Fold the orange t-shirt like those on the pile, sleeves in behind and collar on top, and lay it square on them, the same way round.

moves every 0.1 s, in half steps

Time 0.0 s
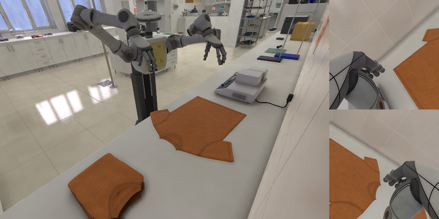C533 R475562448500600500564500423104t509490633i525612635m507613635r489613631e382509514 L571572493500600500436500577104t509510633i525388635m506387635r489387631e596553587

R499498504 L501498504
B502497501
B506488502
B511476504
B516465506
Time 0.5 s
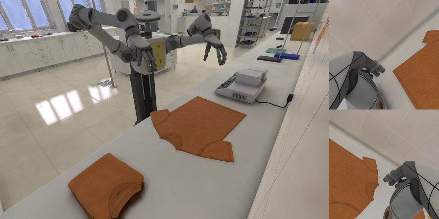C533 R475562443500600500565500424104t509490633i525612635m507613635r489613631e380509508 L570572489500600500435500576104t509510633i525388635m506387635r489387631e594553582

R494504491 B521456508
B524449509
B526444510
B527443510
B527444510
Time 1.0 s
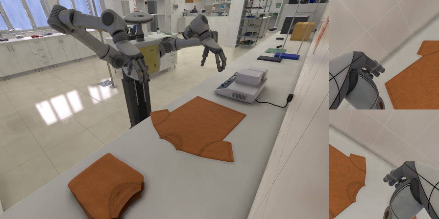C533 R468563416500600500567500426104t509490633i525612635m507613635r489613631e372508478 L562572465500600500433500574104t509510633i525388635m506387635r489387631e583553560

B525448509
L502498506 B522454508
B518463507
B512473505
B507485502
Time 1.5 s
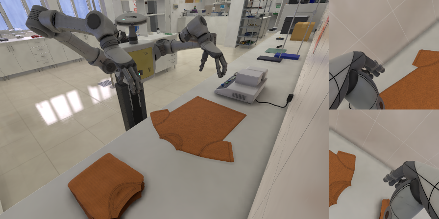C533 R463563393500600501569500428104t509490633i525612635m507613635r489613631e365508453 L555573444500600501431500572104t509510633i525388635m506387635r489387631e575553541

hold
hold
hold
hold
hold
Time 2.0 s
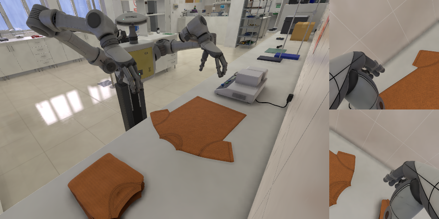C533 R463562393500600500569500428104t509490633i525612635m507613635r489613631e365508451 L556572445500600500431500572104t509510633i525388635m506387635r489387631e574553539

hold
hold
hold
hold
R499492502e508492498 L499492502e499496496
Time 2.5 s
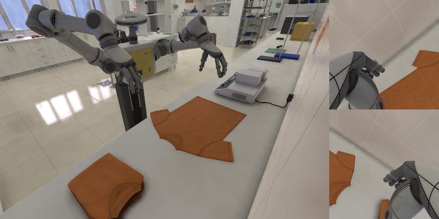C533 R463562393500600500569500428104t509490633i525612635m507613635r489613631e365508451 L556572444500600500431500572104t509510633i525388635m506387635r489387631e574553539

R499482502e508480498 L498480501e499484496
R499468502e508466498 L499466502e499470498
R499454504e508458498 L499456504e499460498
R500444506e508454500 L502446506e497454497
R500448506e508454500 L501450504e497458497
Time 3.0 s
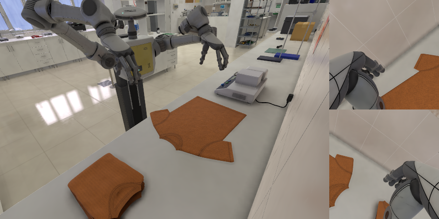C533 R463552393500600500569500428104t509490633i525612635m507613635r489613631e365500451 L555561444500600500431500572104t509510633i525388635m506387635r489387631e574544539

R501452504e508454500 L501454504e497460497
R501456502e508456498 L499456502e499460496
R501458502e508456498 L499456502e499460498
R499458504e506456498 L499458504e499460498
R500458506e506456498 L501458504e499462498
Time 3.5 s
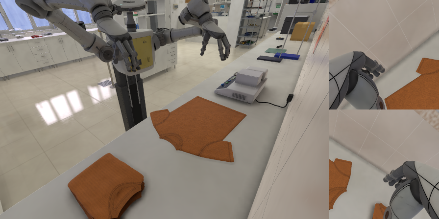C533 R463540393500600500569500428104t509490633i525612635m507613635r489613631e365489452 L555550444500600500431500572104t509510633i525388635m506387635r489387631e574533539

R500456506e508456498 L501456504e499460498
R499458504e508456498 L499458504e499462498
R499456502e508456498 L499456504e499460498
R499456504e508456498 L501458504e499460496
R499464504e508456498 L501464504e499464498
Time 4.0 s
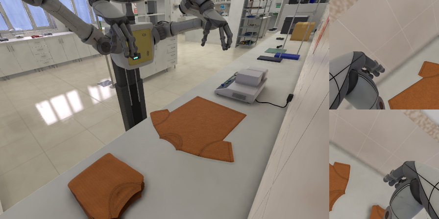C533 R463529393500600500569500428104t509490633i525612635m507613635r489613631e365478451 L555539444500600500431500572104t509510633i525388635m506387635r489387631e574521539

R501478504e507466496 L499478504e501476498
R501490504e507482496
hold
hold
hold
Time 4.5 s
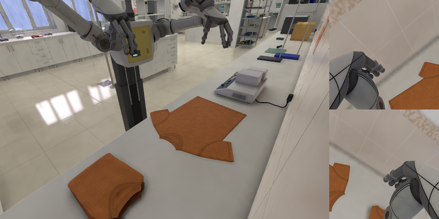C533 R463528392500600500569500428104t509490633i525612635m507613635r489613631e365474451 L555538444500600500431500572104t509510633i525388635m506387635r489387631e574518539

hold
hold
R494496500500502500500
R481494491499506498500
R466492480498510499500
R449494470497516497500e476512504
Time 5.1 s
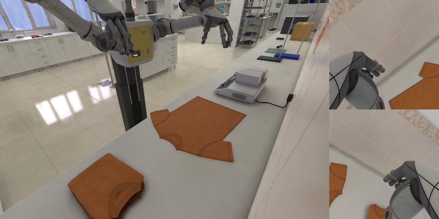C533 R459527390501600500566499425104t509490633i525612635m507613635r489613631e362476451 L555538444500600500431500572104t509510633i525388635m506387635r489387631e574518539

R434496464497520497500e471516506
R425500458497522497500e463524502
R419506453499526496500e460534496
R417518452501528496500e459542494
R419532453501528496500
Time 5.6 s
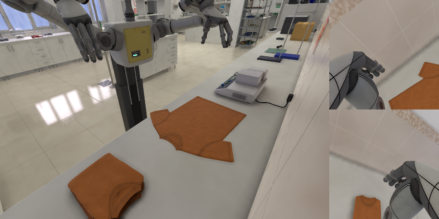C533 R439529377506600499548496413104t509490633i525612635m507613635r489613631e350485451 L555538444500600500431500572104t509510633i525388635m506387635r489387631e574518539

R428542457503526497500e466554482
R440552460504526499500e474560474
R456562466504524499500e483568467
R476570473506520500500e491576459
R498572478504516501500e504582447
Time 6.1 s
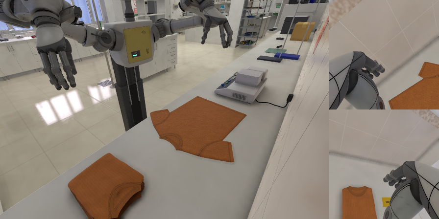C533 R427542367509600501529499404104t509490633i525612635m507613635r489613631e343500445 L555538444500600500431500572104t509510633i525388635m506387635r489387631e574518539

R516570481503512503500e514576444
R530562488503508505500e525566446
R544548492502504506500e536556447 L501498504
R549542497498504507500e541544452
R550532501496502507500e542532458
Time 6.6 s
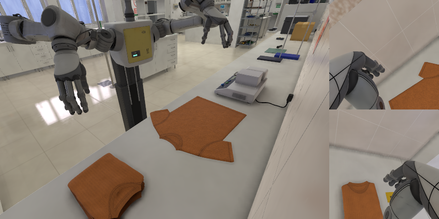C533 R435560362505600504520503402104t509490633i525612635m506613635r489613631e350515432 L555538444500600500431500572104t509510633i525388635m506387635r489387631e574518539

R546524502495500505500e540522464
R538518504495500505500e536514472
R530510504e529512478
R522504504497500503500e523508484
R514502505
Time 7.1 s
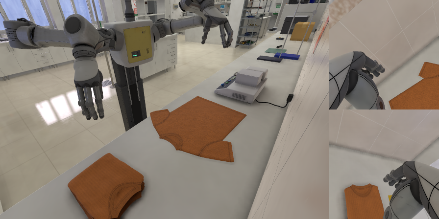C533 R444565361500600501520500402104t509490633i525612635m507613635r489613631e357518426 L555538444500600500431500572104t509510633i525388635m506387635r489387631e574518539

hold
hold
hold
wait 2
R500494506
hold
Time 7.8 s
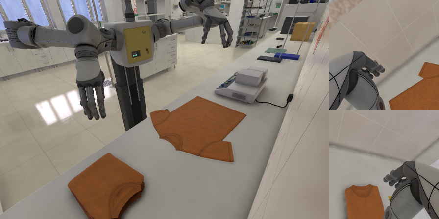C533 R445565362500600500520500402104t509490633i525612635m507613635r489613631e358518426 L555538444500600500431500572104t509510633i525388635m506387635r489387631e574518539

hold
hold
R505498505500498500500t500503501i500497501m500497500r500497500 L503502505t500497501i500503501m500503500r500503500
R514500507500496500500t501506501i500494501m500493500r500493500 L510508506t501494501i500507501m500507500r500507500
R532504510500494500500t501509500i500491500m500490500r500491500 L520520507t501491500i500509500m500510500r500510500
R547506512500492500500t502510500i500490500m500489500r500490500 L531530508t502490500i500510500m500511500r500510500
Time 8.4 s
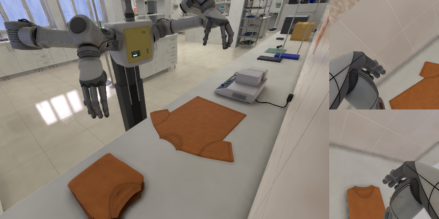C533 R448566363500600500523500403093t510496634i525605636m506606635r489607631e360519424 L557540444500600500431500572093t510504634i525395636m506394635r489394631e575520540

R562512515500488500500t500504500i500499500m500499500r500495500 L542542510t500496500i500501500m500501500r500505500
R573518518500484500500t501520501i500490501m500493500r500496500 L549552512t501479501i499511501m500507500r500504500
R584526521498482501500t500502500i500498500m500498500 L556564514t500498500i500502500m500502500
R591532521498482501500i500499499m500497500 L557570514i500501499
R591538523499482498500t499499499i500502499m500499500 L557576514t499499499i500500499m500502500
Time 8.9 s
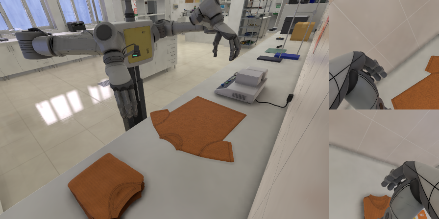C533 R469572366499600500536500407076t511507634i525598636m506598635r489600631e373527417 L571555446500600500431500572075t511493635i524402636m506402635r489401631e580530548

R589542524499482498500t500497499m500501500 L555578512500502500500t499504499i500499499m500499500e514544527
R585546523499484498500m500501500e569538478 L551578513m500499500e512542528
R582548521500484500500m500501500 L549578512t499505500m500499500e508544523
R578550522500484500500 L545582513
R576556521499484498500 L542582511
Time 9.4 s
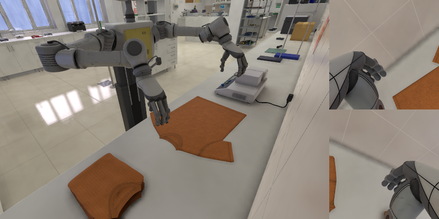C533 R492585372499600501550501414079t511504633i525598636m506599635r489600631e390538411 L585577449500600501432499573080t511497634i525401635m506401635r489401631e583542555

R572556520499486498500 L540582510
R568560521498486499500e563538496 L536584511
R566562522498488499500 L532584510
R562562523499488498500 L528586511498500499500
R558568522499488498500 L525588510
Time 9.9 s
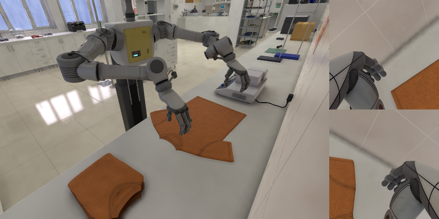C533 R510602377500600500561501421079t511504633i525598636m506599635r489600631e405549411 L594601451500600501432500573080t511497634i525401635m506401635r489401631e583554559

R555572519500488500500 L523586508
R548574516500490500500 L518580506e489540499
R539570514499492498500 L514572507e489534497
R526560514 L510556506e489532497
R518546512498496499500 L505546505e490526494
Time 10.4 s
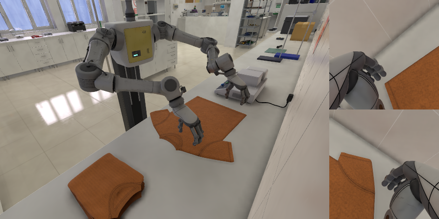C533 R523621380499600501567501426079t511504633i525598636m506599635r489600631e417560413 L600621452500600500432500573080t511497634i525401635m506401635r489401631e580565561

R512530507 L503530503
R507518504 L503518503
hold
R499500502
hold
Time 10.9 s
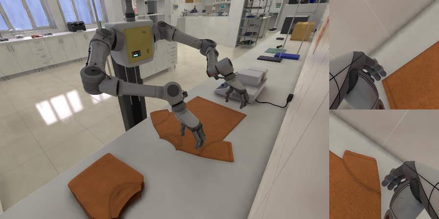C533 R525626381500600500568500427079t511504633i525598636m506599635r489600631e419564414 L600626452500600500431500573080t511497634i525401635m506401635r489401631e580567561

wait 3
R498498501 L497496503
hold
R498498501
hold
hold
R499500502 L499500502
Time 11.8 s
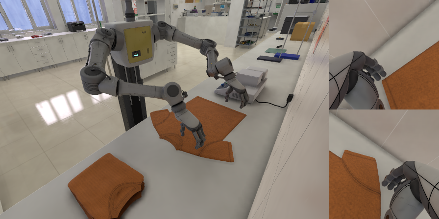C533 R525626381500600500568500427079t511504633i525598636m506599635r489600631e419564414 L600626452500600500431500573080t511497634i525401635m506401635r489401631e580567561

R499504502 L499504502
R499510502 L499510502
R499516502 L499516502
R499522502 L499522502
R499526502 L499528502
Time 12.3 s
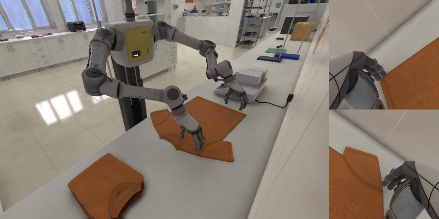C533 R525630381500600500568500427079t511504633i525598636m506599635r489600631e419566415 L600630452500600500431500573080t511497634i525401635m506401635r489401631e579569561

R499528502 L499530502
R499530502 L499528502
R499524502 L499524502
R499518502 L499520502
R499512502 L499512502
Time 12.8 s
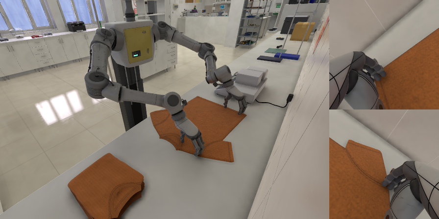C533 R525638381500600500568500427079t511504633i525598636m506599635r489600631e420570417 L600638452500600500431500573080t511497634i525401635m506401635r489401631e577574560

R499506502 L499506502
hold
hold
R499498502
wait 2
L498500501
R498500501 L498502501
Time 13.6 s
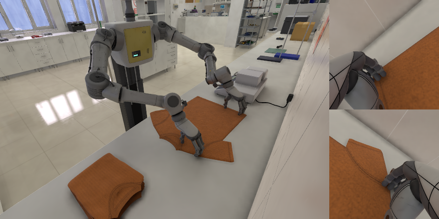C533 R525639381500600500568500427079t511504633i525598636m506599635r489600631e420571417 L600638452500600500431500573080t511497634i525401635m506401635r489401631e577574560

R498502501500498500500 L499502502
L499502502
R499500502
hold
Rm500499500
Ri500501500
Rt500503500i500499500m500498500r500498500 Li500503500m500502500r500502500
Rt501506500i500495500m500495500r500495500 Lt501497500i500507500m500505500r500505500
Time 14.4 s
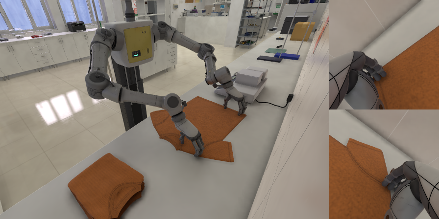C533 R525639381500600500569500428077t511505633i525598635m506598635r489599631e420571417 L600639452500600500431501573079t511497634i524403635m506402635r489402631e576575560

Rt501506500 L499502502r500505500
R499500502t501506500i500495500m500495500r500495500 Li500506500m500505500r500505500
Rt501506500i500495500m500495500r500495500 Lt501496500i500506501m500505501r500505500
Ri500495500m500495500r500495500 Li500506501m500505501r500505500
Rt501505500i500495500m500495500r500495500 Lt501496500i500505500m500505500r500505500
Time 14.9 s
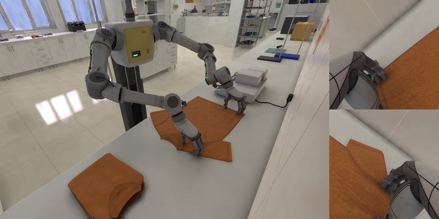C533 R525639381500600500569500428062t512513633i525591635m506591635r489590631e420571417 L600639452501600499431501573066t512492634i524412636m506409636r489410631e576575560

Rt501504501i500495500m500495500r500495500 Lt501496500i500504500m500505500r500505500
Rt501504501i500495500m500495500r500495500 Lt501496500i500505500m500505500r500505500
Rt501504500i500495500m500495500r500495500 Lt501495500i500505500m500505500r500505500
Ri500495500m500495500r500495500 Lt501495500i500505500m500505500r500505500
Rt501504500i500495500m500495500r500495500 Lt501495500i500506500m500505500r500505500
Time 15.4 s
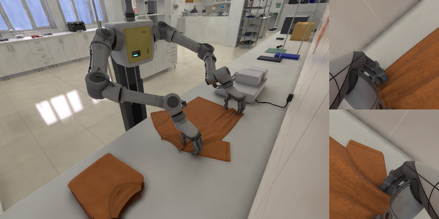C533 R525639381500600500569500428051t513517634i525585635m506584635r489583631e420571417 L600639452500600499431501573055t512487634i525417636m506416635r489418631e576575560

Rt501504500i500495500m500495500r500495500 Lt501495500m500505500r500505500
Ri500495500m500495500r500495500 L499502502502500501500t501495500i500506500m500505500r500505500
Rt501504500i500495500m500495500r500495500 Lt501495500i500506500m500505500r500505500
Rt501504500i500495500m500495500r500495500 Lt501495500i500506500m500505500r500505500
Rt501504500i500495500m500495500r500495500 Lt501495500i500506499m500505500r500505500
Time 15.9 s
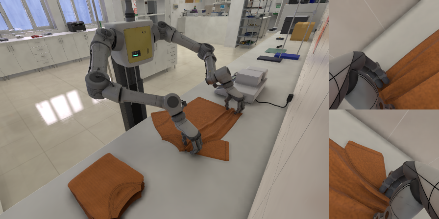C533 R525639381500600500569500428040t514521634i525578635m506576635r489575631e420571417 L600639452500600500432500573041t514480634i525424636m506423635r489426631e576575559

Rt501504500i500495500m500495500r500495500 Lt501495500i500507499m500505500r500505500
Rt501504500i500495500m500495500r500495500 Lt501495500i500506500m500505500r500505500
Rt501504500i500495500m500495500r500495500 Lt501495500m500504500r500505500
Rt501505500i500495500m500495500r500495500 Lt501495500i500504500m500504500r500505500
Rt501505500i500495500m500495500r500495500 Lt501495500i500506500m500504500r500505500
